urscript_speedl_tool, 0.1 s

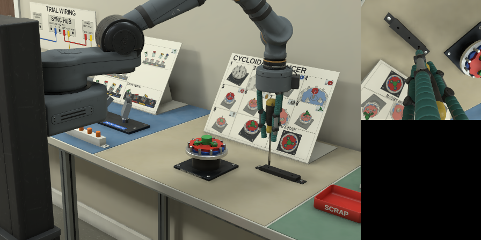R 266 538 1470, 1 100 0, -71 1 -70, 28. Base. Camera 655, 0 32 95, 100 -1 0

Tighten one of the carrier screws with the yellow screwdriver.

speedl(in_tool([-0.026, 0.022, -0.072, -0.06, 0.04, -1.21]), a=5)
rq_move(255)
set_base([0.000, 0.000, 0.00])
